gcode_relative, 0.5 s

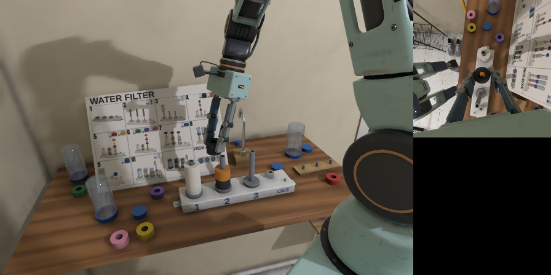R 431 -68 1046, 4 30 -95, 99 -16 -1, 40. Base. Camera 0 335 1367, 67 -58 -47, -68 -74 -5

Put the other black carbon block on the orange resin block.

G91 G1 X-12.3 Y-11.1 Z-13.5 A0.0 B0.0 C0.0 S32.5
